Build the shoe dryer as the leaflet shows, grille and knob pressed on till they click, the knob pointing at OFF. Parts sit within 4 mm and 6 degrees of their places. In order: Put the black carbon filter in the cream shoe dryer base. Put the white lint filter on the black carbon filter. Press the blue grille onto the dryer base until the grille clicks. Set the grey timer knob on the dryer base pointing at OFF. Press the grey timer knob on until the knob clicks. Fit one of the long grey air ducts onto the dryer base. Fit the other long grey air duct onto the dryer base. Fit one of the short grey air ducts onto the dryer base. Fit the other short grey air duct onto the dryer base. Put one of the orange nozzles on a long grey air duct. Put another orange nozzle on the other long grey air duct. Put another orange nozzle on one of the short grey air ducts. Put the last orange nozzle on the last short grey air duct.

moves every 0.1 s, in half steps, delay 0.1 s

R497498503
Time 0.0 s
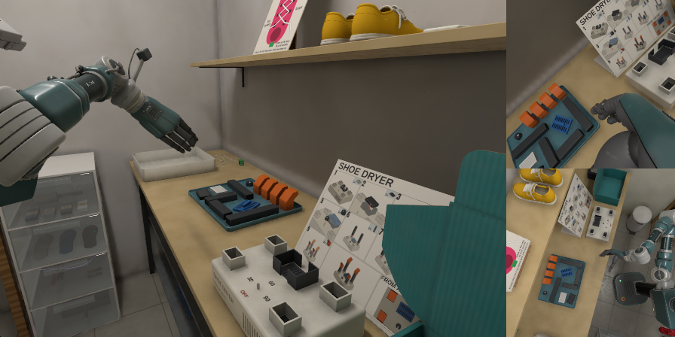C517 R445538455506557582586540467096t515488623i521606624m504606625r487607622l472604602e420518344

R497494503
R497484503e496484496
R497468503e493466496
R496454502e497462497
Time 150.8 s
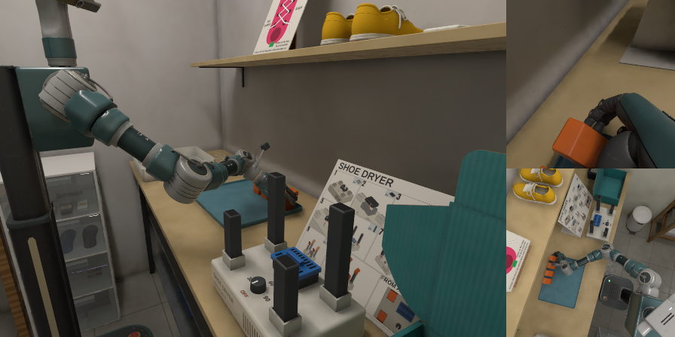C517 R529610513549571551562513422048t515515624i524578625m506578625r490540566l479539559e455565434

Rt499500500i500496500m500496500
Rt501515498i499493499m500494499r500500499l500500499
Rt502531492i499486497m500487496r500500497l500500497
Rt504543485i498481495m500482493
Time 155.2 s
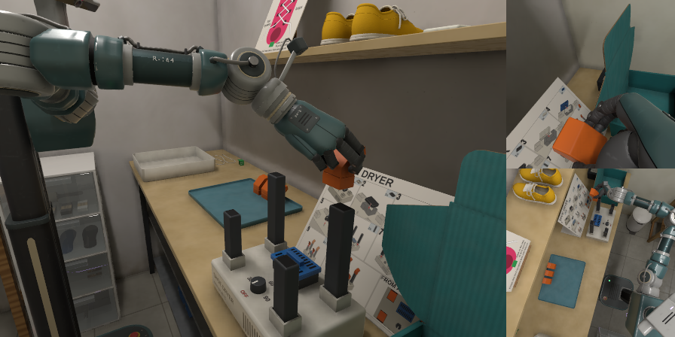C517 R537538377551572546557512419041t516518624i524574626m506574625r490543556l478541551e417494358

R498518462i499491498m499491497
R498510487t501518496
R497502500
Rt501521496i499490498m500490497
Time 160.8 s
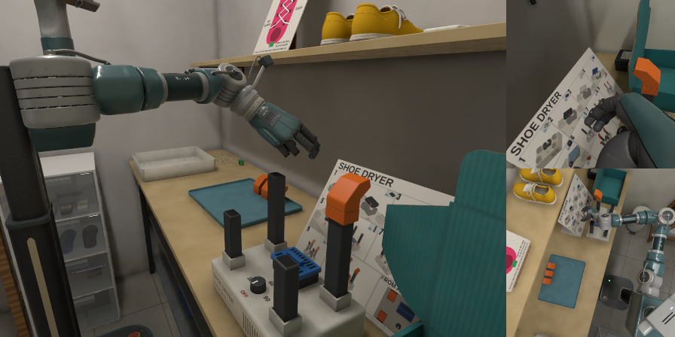C517 R526544425551572547558512419055t515512624i524581625m506581625r490540566l478539559e428506361

R488548596
R490548595e555578550
R490550595
R491548596
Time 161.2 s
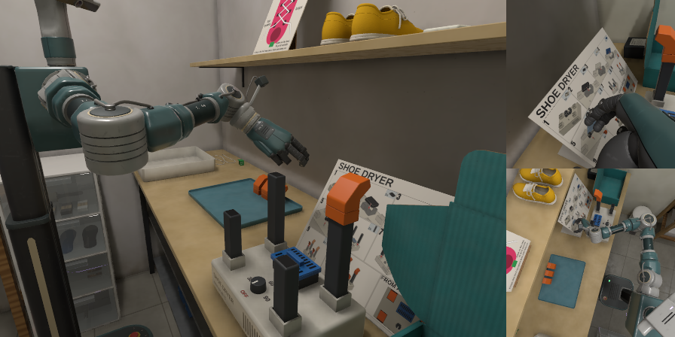C517 R524554445551571548558512420055t515512624i524581625m506581625r490540566l478539559e441525370

R491550596
R491548596
R490548595
R490546595e529550577
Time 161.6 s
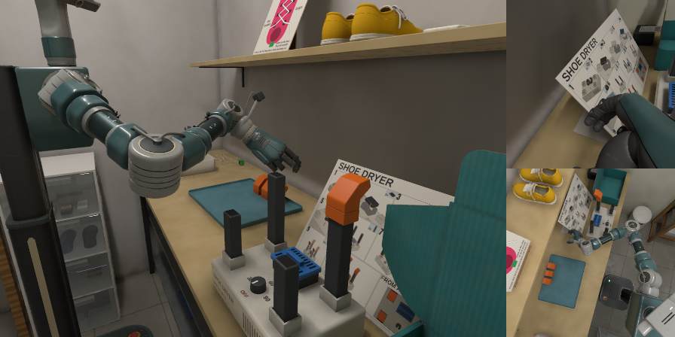C517 R523565466551571548558512420055t515512624i524581625m506581625r490540566l478539559e451541386

R490546595500498500500e525544579
R491546596e520542580
R492546595e515540583
R494546596e511536585
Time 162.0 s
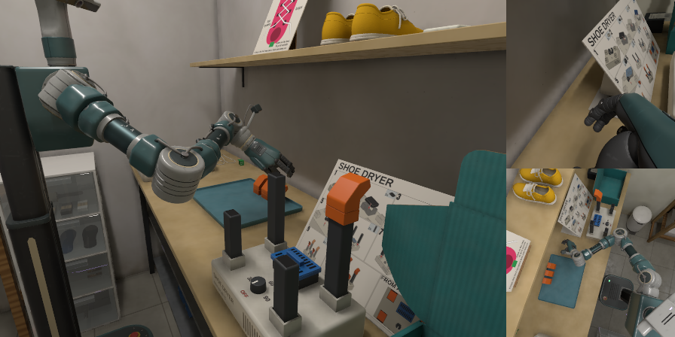C517 R521575487551571548559512420055t515512624i524581625m506581625r490540566l478539559e457551404

R494548596501498499500e506532583
R492548595e504528583
R495548592501498501500
R498548592
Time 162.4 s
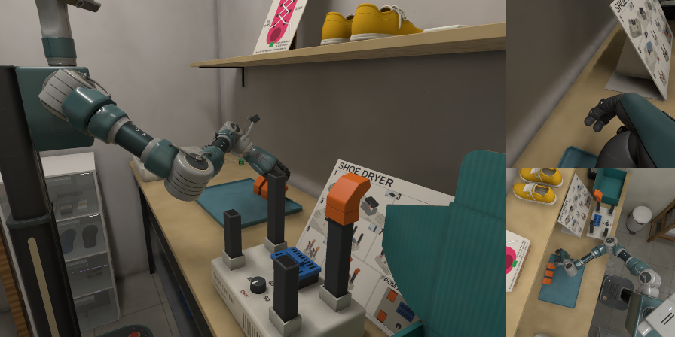C517 R521585507551571549560512421055t515512624i524581625m506581625r490540566l478539559e459558423

R498548589501496501500
R498542575
R497532555500498500500e496502554
R498516528
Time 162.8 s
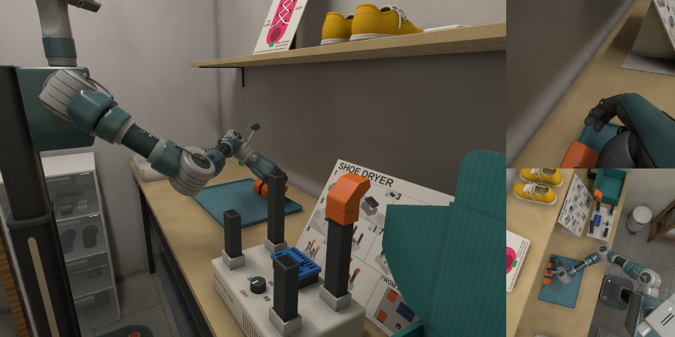C517 R521595525549571550561513422055t515512624i524581625m506581625r490540566l478539559e457562440

R497502509
R497498500
hold
hold
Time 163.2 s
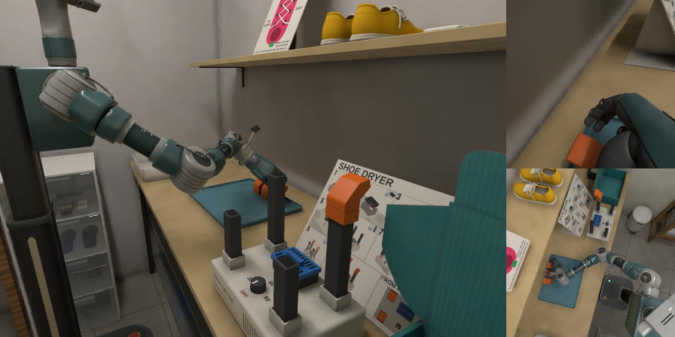C517 R521596527549571550561513422055t515512624i524581625m506581625r490540566l478539559e457562444

hold
R499498499
hold
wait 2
R499520499t500504500i499498500m500499500
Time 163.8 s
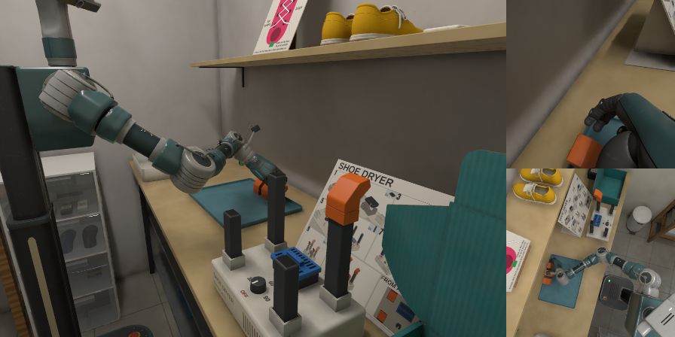C517 R521596527549571550561513422055t515512624i524581625m506581625r490540566l478539559e457562444

R501540496t501512499i499494500m500495500r500500498l500501499
R501548496t500505500i500497500m500498500r501500500l500501500
R499544499t500498500i500501500m500500501r500500501
R497540500m500502500r500500501
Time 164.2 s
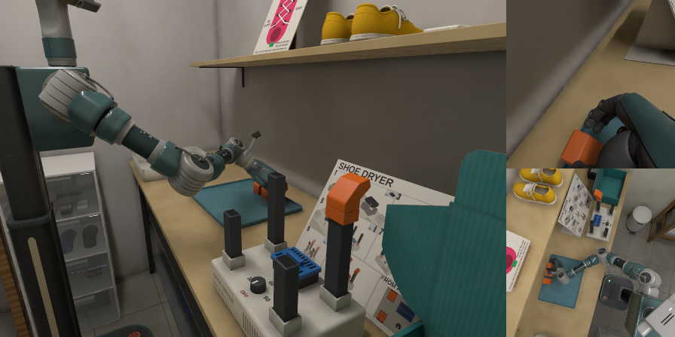C517 R522603526549571550561513422043t516520624i523577625m506578625r490540565l478539559e455564444

R497532500i500502500
R499518499t500498500
hold
hold
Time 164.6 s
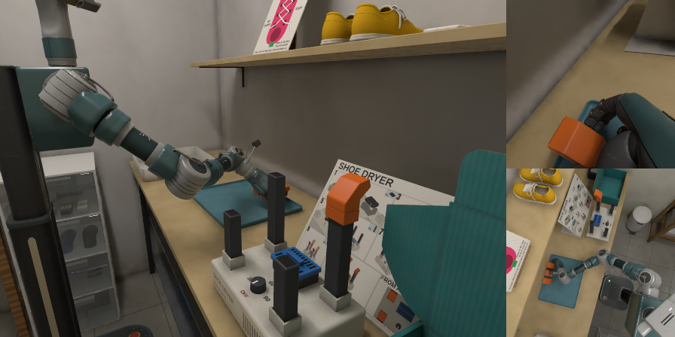C517 R522610526549571550561513422051t515514624i524580625m506580625r490540566l478540559e453567445

hold
Rt500505500i500495500m500495500
hold
Rt500505500i500495500
Rt500501500i500499500m500500501
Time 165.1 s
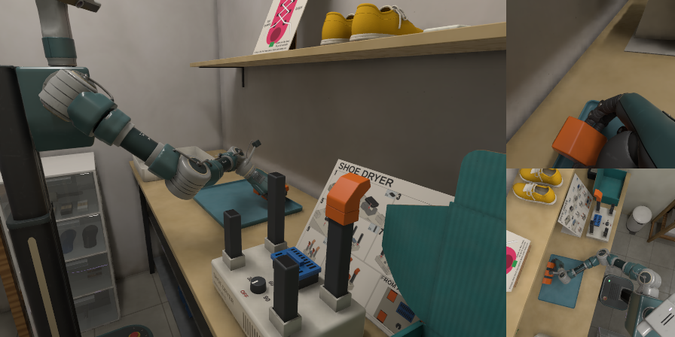C517 R522610526549571550561513422045t515517624i524576625m506576625r490540566l478540559e453567445

Rt501516497i499493499m500493498r500500499l501500499
Rt502531491i499485497m499486495r500500497l501500497
Rt504541485i498479495m499480493
Rr500500497
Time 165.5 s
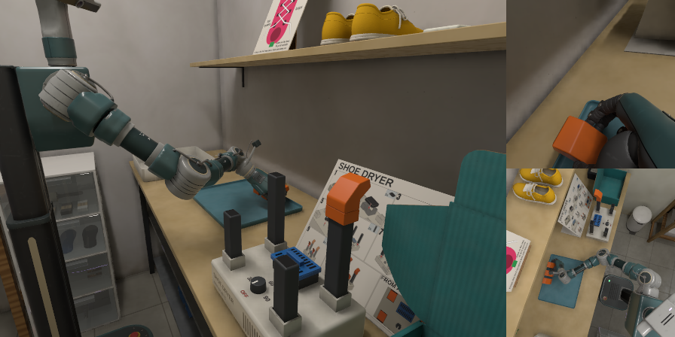C517 R522610526549571550561513422040t515520624i524575625m506575625r490540564l479540557e453567445

R496488502t504540485i498477494m499478492r500500497l500500498e507490498
R496468502t504537486i498478494m500479493l501500498
R499446501t503532490i498481496m500483495r500500497l501501498
R499430501t502526493i499485497m500486496r500500497l500501498
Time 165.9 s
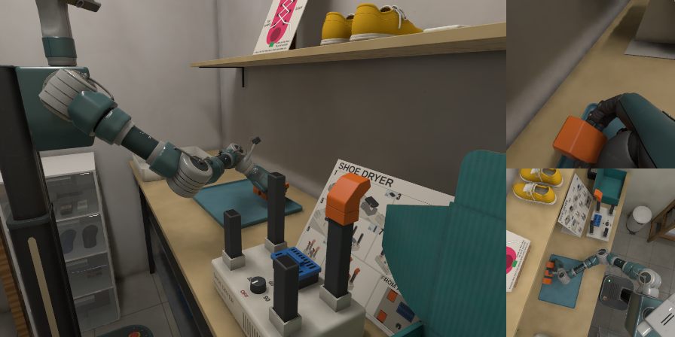C517 R521606526549571550561513422040t515521624i524575625m506575625r490540561l479540555e454565444

R499428501t501519496i499489498m499489497l500500498
R497440500t501513497i499491498m500492498r500501497l500500498e517478497
R497460500t501510498i499493499m500494499l500501498
hold
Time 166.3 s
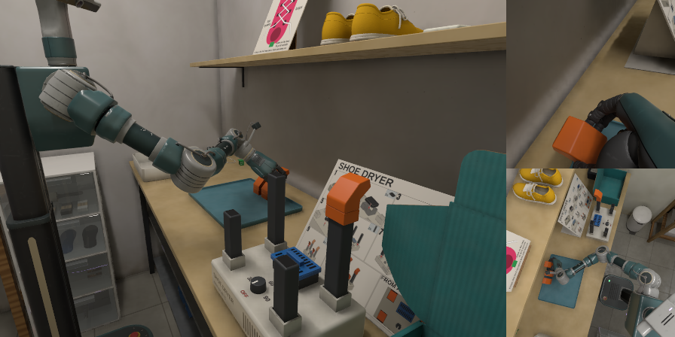C517 R522592526549571551561513422041t515519624i523575625m506575625r490541558l479540552e457561443

Rt501518497i499490499m499491498r499502499
Rt502529492i499485497m499485495r499502500
Rt503537487i498480495m499481493
R497490489t503535489i498481495m500482494r500501500
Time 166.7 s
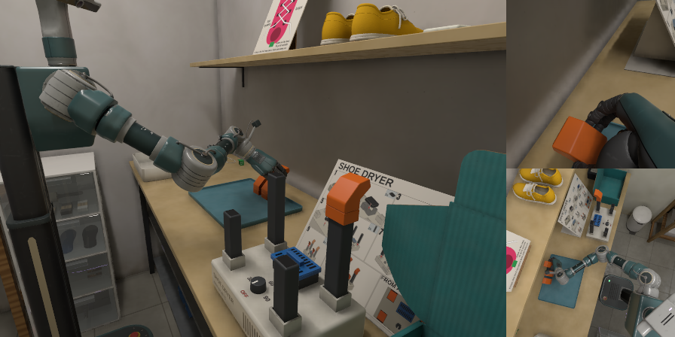C517 R522592526549571550561513422040t515519624i523575625m506575625r490542557l478541551e458560443

R496476466t503534490
R494460442t503531491i499483496m500484495r500500499
R492450424t502526493i499486497m499487496
R491444417499500499500t502520495i499490498m499490497e508480422
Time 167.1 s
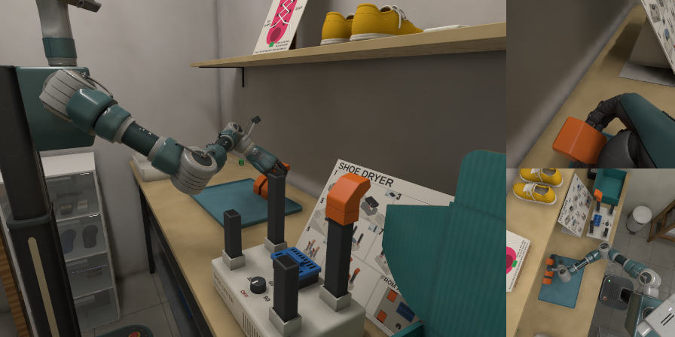C517 R521586517549571551561513422040t515519624i524574625m507574625r490543556l478541551e459560436

R491444414t501515497i499492499m500492498e506474421
R491442414t501513498i500493499m500494499e502472419
R489444413499502501500t501514498m500493499e497472419
R488446411t502519496i499491498m500491497e492468421
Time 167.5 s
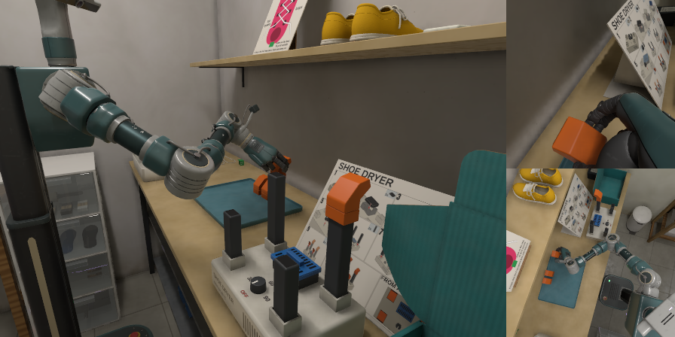C517 R520574498549571550561512422041t515518624i524574625m506575625r490543556l478541551e460555418

R486448413t502523495i499489498m500489497e487466418
R486448413t502524495i499488498e482462417
R488446411t503527493i499487497m499487496e478458416
R488446411500502500500e474452417
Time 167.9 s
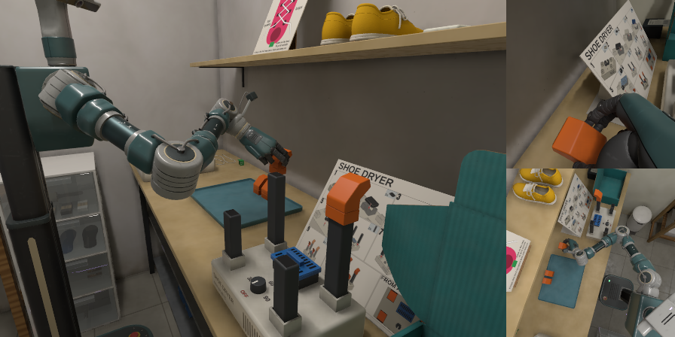C517 R517563479549572549561512421040t515519624i524574625m507575625r490543556l478541551e457548401

R488448411t502525494e467446416
R488448411t502524494m500488496
R488448411i499488497
R488448411500502500500t502523495i499489498m500489497
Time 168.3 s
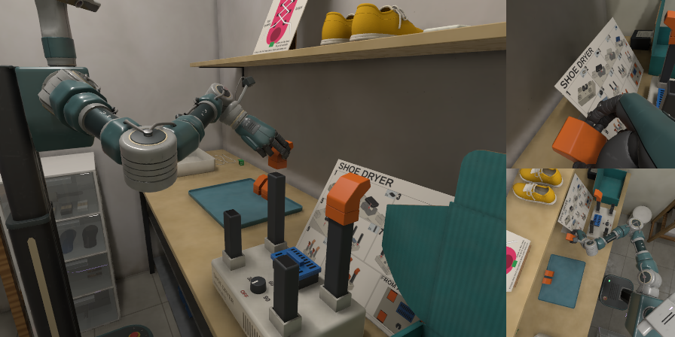C517 R516552459550572549560512421040t515519624i524574625m506574625r490543556l478541551e450536383

R489448410t502522495
R489454410499502499500
R489458407499502499500t502521495m499490497
R488468406499502499500
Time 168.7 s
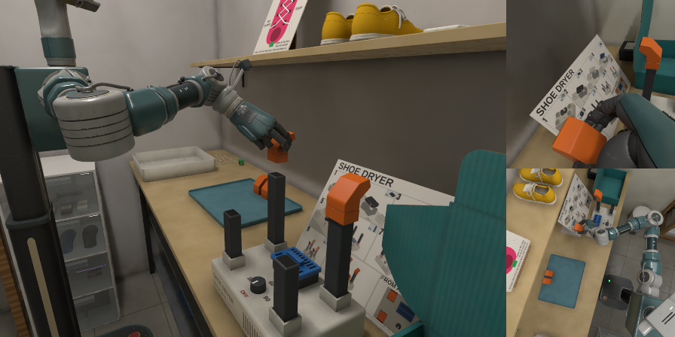C517 R514542439551572548559512420041t515519624i524574625m507574625r490543556l478541551e437518366

R486478401499504499500i498490498e401378464
R486496413e416410481
R490512435499504499500t502523495i499488498m500488497e442442492
R495520462t502525494i499487497m500487496e470472497
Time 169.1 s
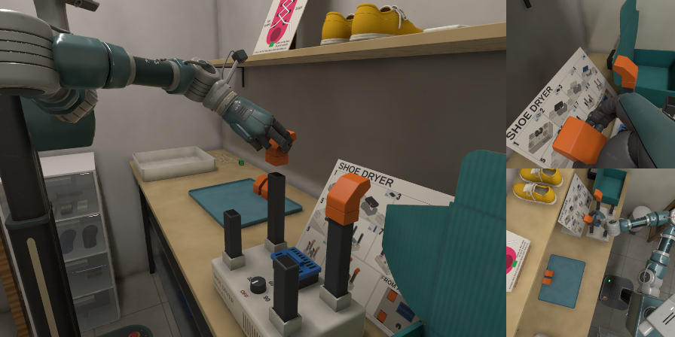C517 R512540419552572546557511419041t515519624i523575625m506574625r490543556l478541551e418494358

Rt502526493i499486497e490490499
Rt502525494i499487497
Rm499488496
hold
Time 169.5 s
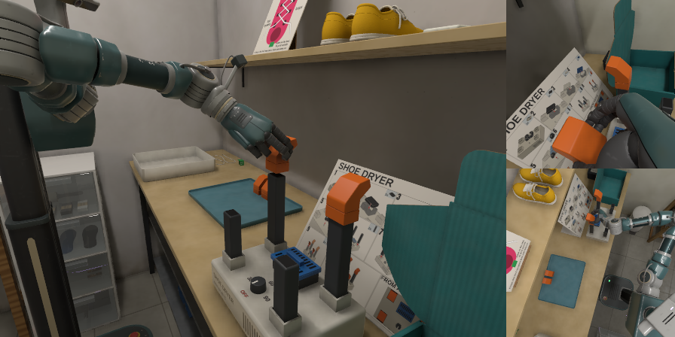C517 R512542416553572546556511418040t515519624i524574625m507574625r490543556l478541551e414490358

Rt502524495i499488498
R496500502
R496506502t502523495i499489498m500489497
R496512502499502499500t502522495
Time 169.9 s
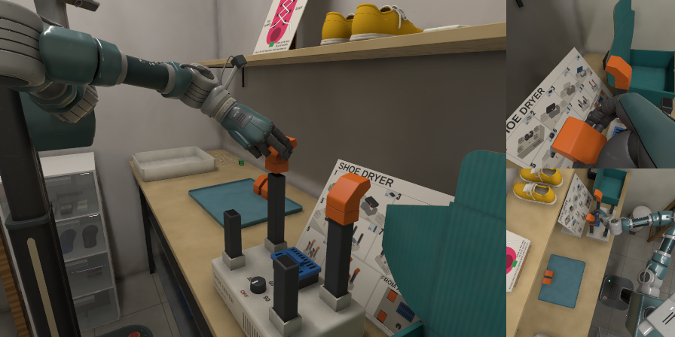C517 R511542416553572545556511418040t515519625i524574625m506574625r490543556l478541551e414490358

R497516503t502520495i499490498m500490497
R497516503t502519496
R499516501m500491497
R497516500t502522495i499489498m500489497
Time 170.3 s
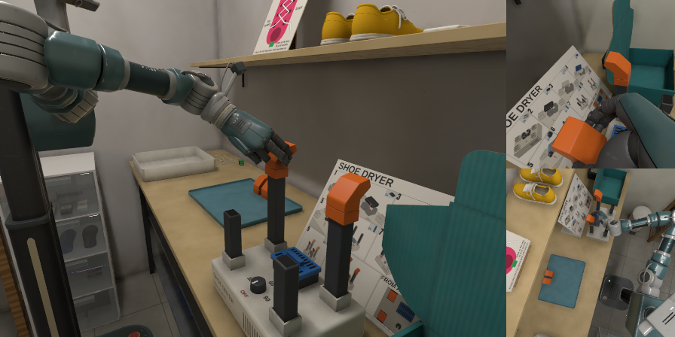C517 R511546416553572545556510417041t516519624i524574625m506574625r490543556l478541551e415491358

R497514500t501523495i499488498
R496514502t501524495
R497512503
R499508501t502523495
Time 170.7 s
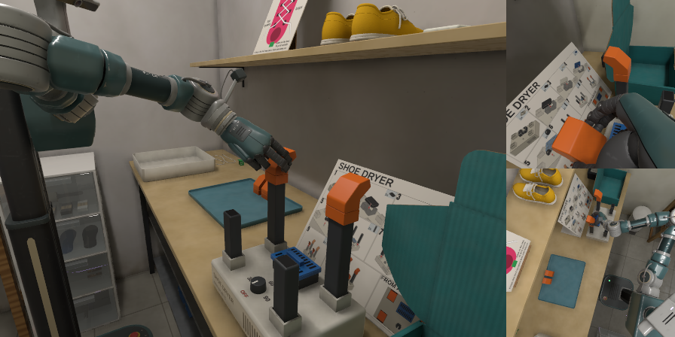C517 R511549416553572545556510417040t515519625i524574626m507575625r490543556l478541551e416492358

R499506501t502521495i498489498m499490497
Rt502518496i499490498
R496502502t501517496i499491498m499491497
Rt501518496
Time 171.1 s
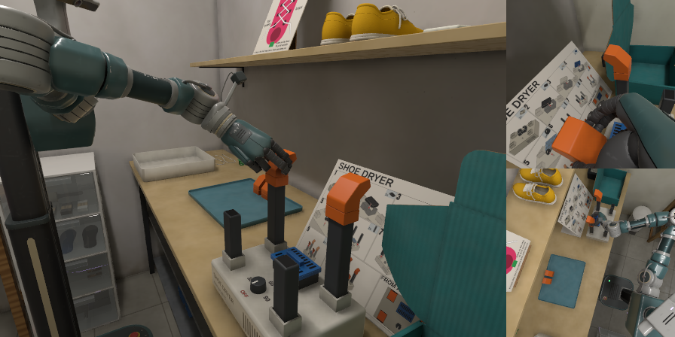C517 R511550416553572545556510417041t516519625i524574625m506574625r490543556l478541551e417492358

Rt501521495i499489498m500490497
Rt502528493i498486497m500487496
Rt501523495i499489498m500489497
Rt500508499i500496499m499496499
Rt500499500i500501500m499501500
Rt500498500i500502500
Rt500498500i500502500m500502500
Rt500498500i500502500m500502500
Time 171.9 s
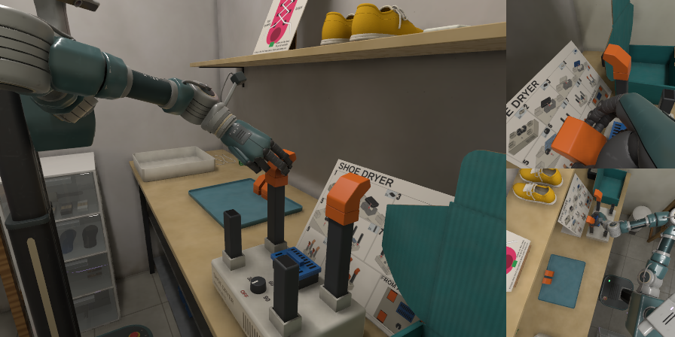C517 R511551416553572545556510417045t516516624i524576625m506576625r490543556l478541551e416492358

Rt500495500i500505500m500506500r500499501l500499501
Rt499496500m500505500r500499504l501498503
Rm500503500l500498505
Rr500499507l500499503
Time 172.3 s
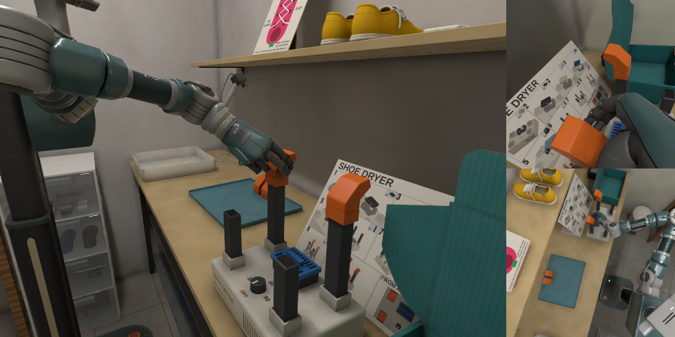C517 R511551416553572545556510417054t516512625i524581625m506581625r490542559l479540553e417492358

R499494501r500499505l500500502
R499472501r500499505l501500502
R494446506r500500502
R479430525497500503500r500500502
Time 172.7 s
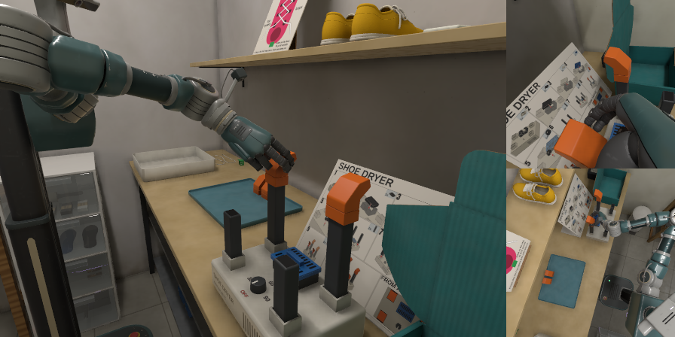C517 R511547416553572545555510417054t515512625i524581625m506581625r490540565l479539557e416492358

R463430548496500504500l500500502
R458452576496500507500
R463480594495498509500l500500502
R477508597497498509500
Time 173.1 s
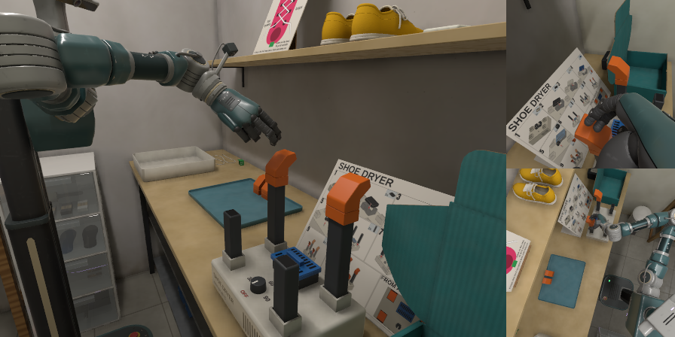C517 R504535427551575542555510417055t515512625i524581625m506581625r490540566l479539559e419495358

R488524591499500507500
R495534592499500507500e601634580
R500540599496498507500e590606594
R503544602496498507500
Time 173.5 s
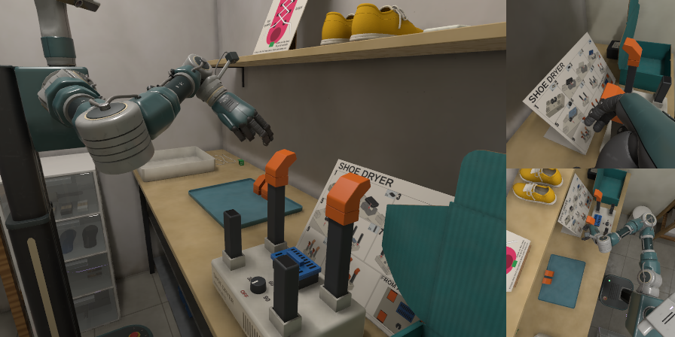C517 R502540447546579541555511417055t515512625i524581625m506581625r490540566l479539559e442524371

R505552599499498507500
R509556595499498507500
R512556592497498506500
R512556592497498506500
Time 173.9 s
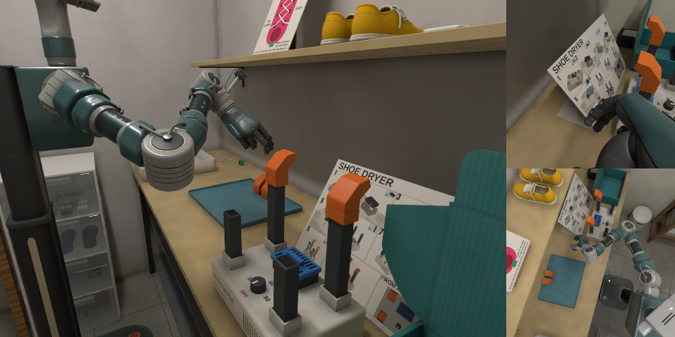C517 R504552468540582541556513418055t515512625i524581625m506581625r490540566l479539559e456540393

R511556593499498507500e523532580
R509556595499498507500
R508554593499496507500
R507554592499496507500
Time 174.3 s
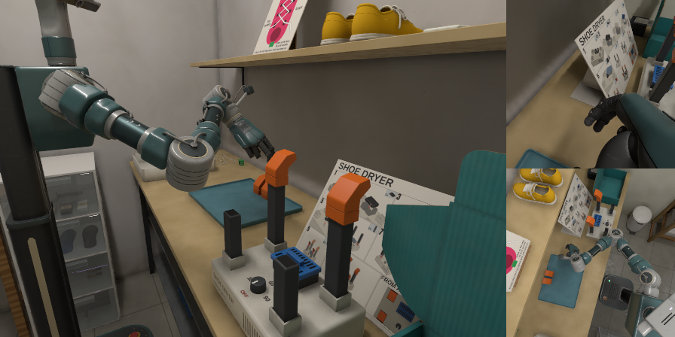C517 R507564488535585540557514419055t515512625i524581625m506581625r490540566l479539559e462548412

R505554593497498506500
R505554593497498506500e505514585
R505556593497498506500e502508585
R505554593496498507500
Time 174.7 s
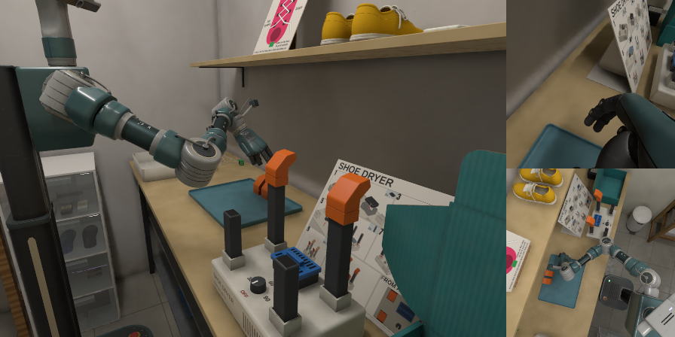C517 R508576508530587538557516420055t515512625i524581625m506581625r490540566l479539559e463552430

R504556592496498507500
R505556590497500506500
R508556590497500506500
R506550580497500506500
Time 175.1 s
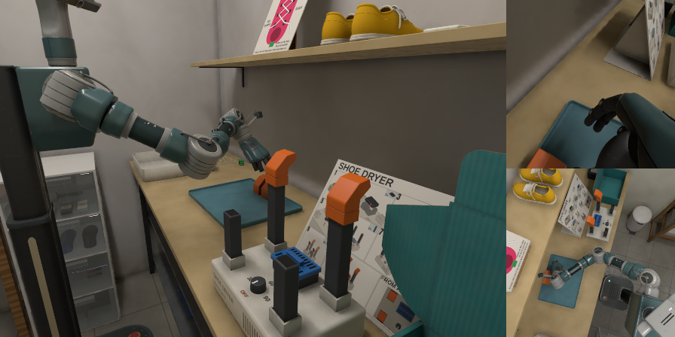C517 R510589528525590536557516419055t515512625i524581625m506581625r490540566l479539559e461554450

R506542564497500503500
R502524538
R500508514500500500500
R499500501
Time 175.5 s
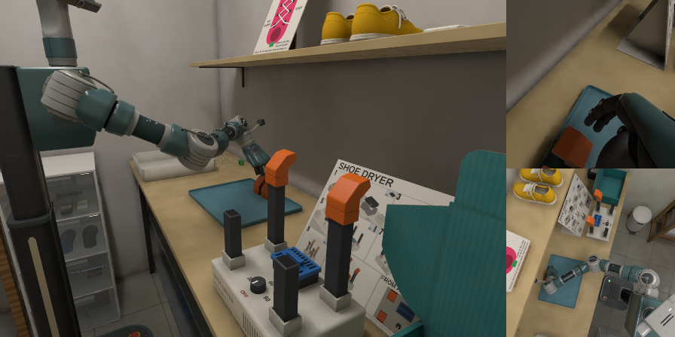C517 R511596540523591534557516419055t515512625i524581625m506581625r490540566l479539559e457553466

hold
hold
R499514499
R500536497
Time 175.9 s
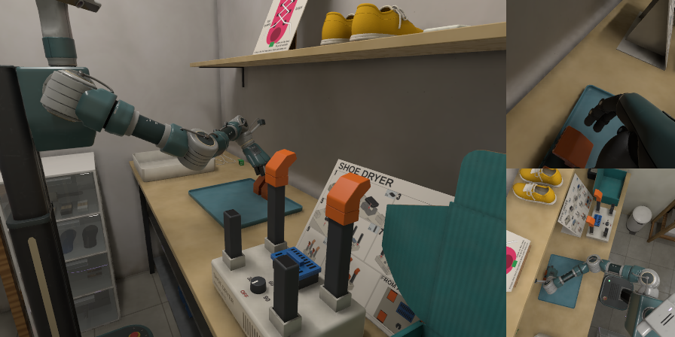C517 R512596540523591534557516419055t515512625i524581625m506581625r490540566l479539559e457553466

R503550497e493510504
R503552497e493508504
R500546497
R496538499
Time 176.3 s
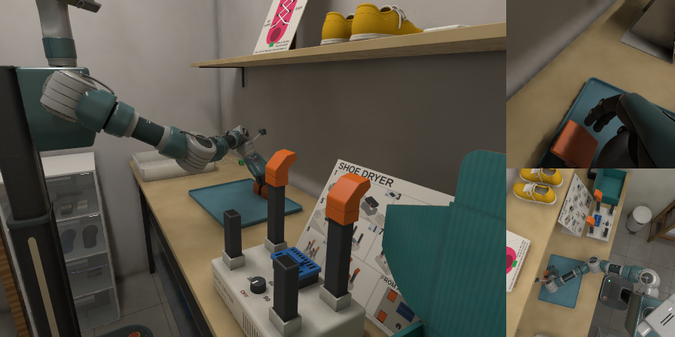C517 R513607539523591534557516419055t515512625i524581625m506581625r490540566l479539559e455555466

R497524500
hold
R497500500
hold
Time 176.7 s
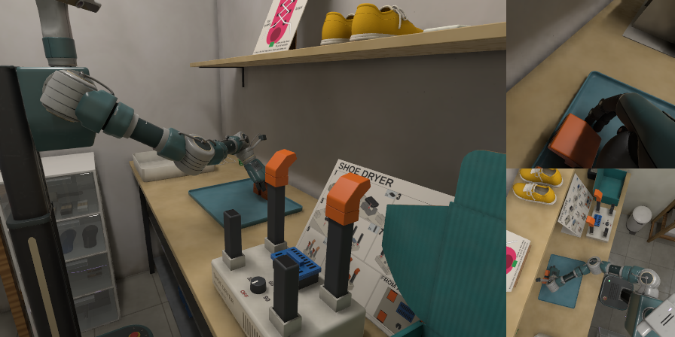C517 R513612539523591534557516419055t515512625i524581625m506581625r490540566l479539559e454557467

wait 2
Rt500504500i500496500m500497500
Rt500505500i500495500m500495500
Rt500505500i500495500
Rt500505500i500495500m500495500
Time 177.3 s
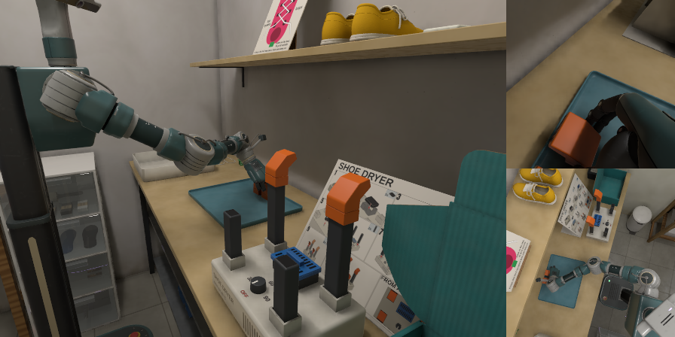C517 R513612539523591534557516419048t515515625i524577625m506578625r490540566l479539559e454557467

Rt500504500m500496500
Rt500501500i499500500m500499500
Rt501518497i499493499m500493498r500500498l500500499
Rt503534490i498485496m500486495r500500497l501500497
R497494500t504541485i498479495m499481493
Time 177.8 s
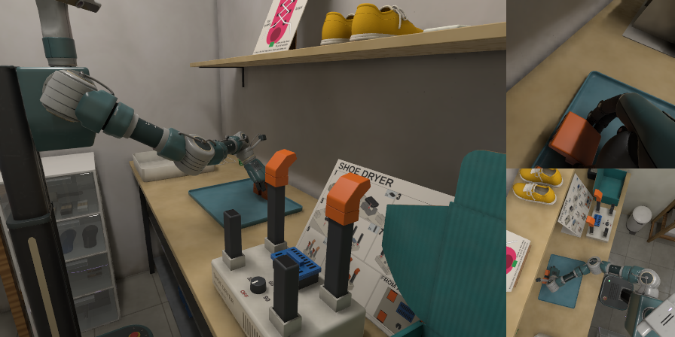C517 R513612539523591534557516419043t515517625i524575625m506575625r490540566l479539559e454557467

R497476500r500500497l501501497
R499454501t503538486i498478494m499479493r500500497l501500498
R499436501t503534489i498479495m500481494l500500498
R497428500t502528492i499483497m500484496r500500497l500500498
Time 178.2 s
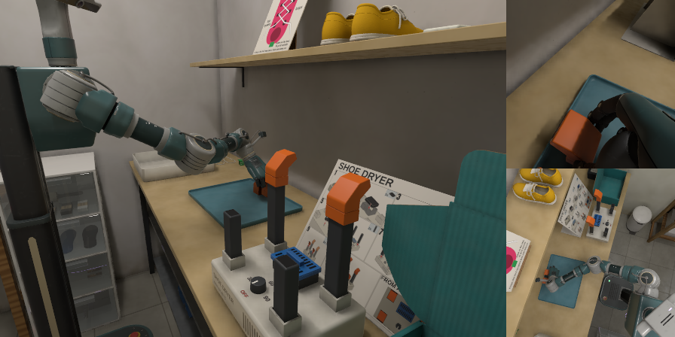C517 R513607539523591534557516419040t516521624i524575625m506575625r490540562l479540556e455556466

R497436500t501521495i499487498m500488497l500500498
R499450501t500515497i499490498m500491498r500501497l500501498
R496474502t500511498i499492499m500493498r500501497l500501498e507484501
R497490500t500508499i499494499m500494499
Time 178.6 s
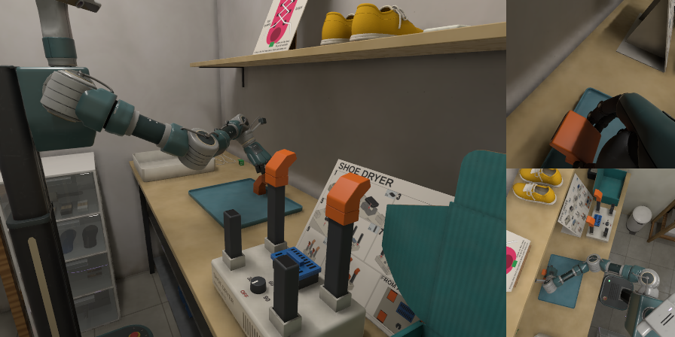C517 R513594539523591534557516419041t515519624i524575626m506575625r490540559l479540553e457552466

Rt500508499i500495499m500495499r500501498l500501499
Rt501513498i499493499m500493498
R496498496500498500500t502520496i499490498m499490497r499502499
R488492478501488499500t502523495i499489498m499489497
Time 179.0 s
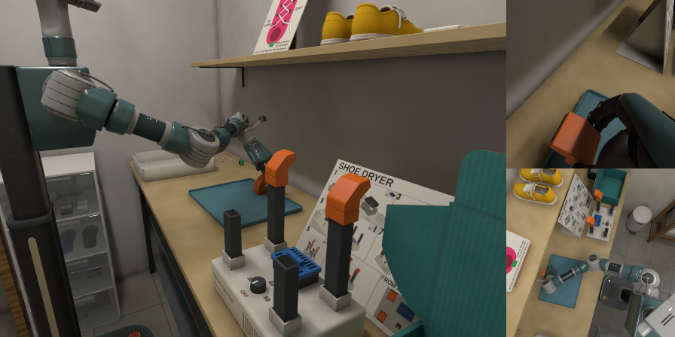C517 R513593539523591534557516419042t515518625i524574625m507575625r490542557l478541552e458551465

R482484455501478499500t502524495i499488498
R476476436501470499500t502524494m500488496
R473474427500464497500m500488497
R474472426500462497500t502522495m500489497l500501499
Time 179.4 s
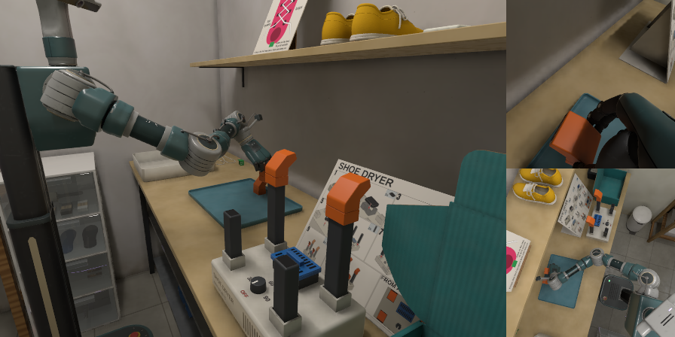C517 R509590531519591538568516428041t515519625i524574626m506574625r490543556l478541551e461554451

R477472428501460499500t502520495i499489497e510488388
R480472428499460499500t501519496i499489498m500490497
R481472430499462499500t501518496i499490498
R483474431499462499500t502520496
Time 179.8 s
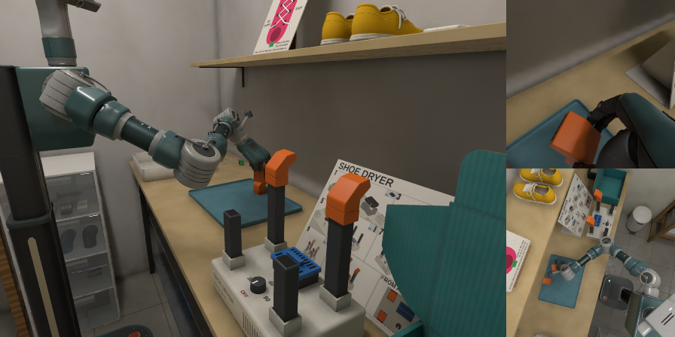C517 R504584514509590542586515451041t515518624i524574625m506574625r490543556l478542551e463552426

R483476431499462499500i499489498m499490497
R486474431499460499500t502521496
R486476431499460499500
R486476434499462499500
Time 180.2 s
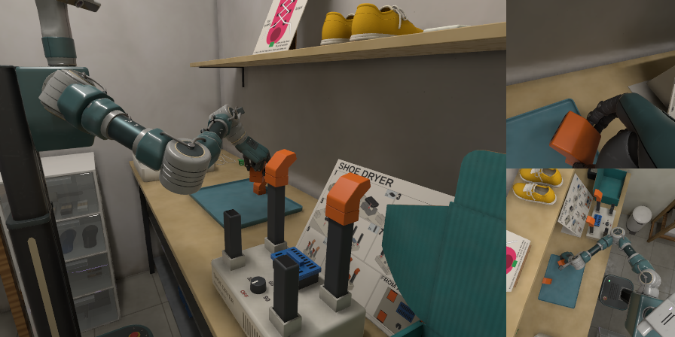C517 R501579499497591542596513477041t515518624i524574625m506574625r490543556l478542551e459547404

R486476434499462499500e468446412
R486478434497462500500
R486478434497462500500
R484482435497462500500t501519496i499490498
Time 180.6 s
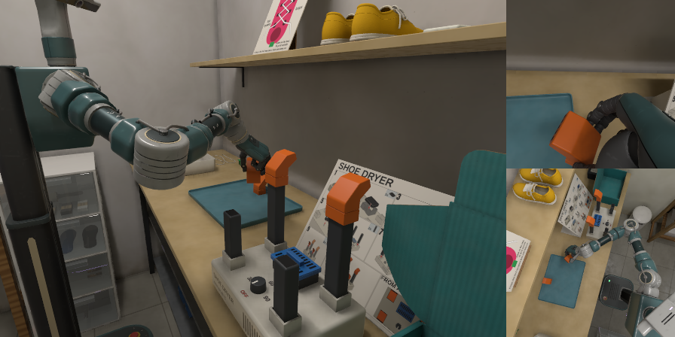C517 R498575484486592538599512505041t515518624i524574625m506574625r490543556l478542551e453536386

R484482435497462500500
R484482435497460500500
R484482435497460500500
R483482437497462500500t502520496
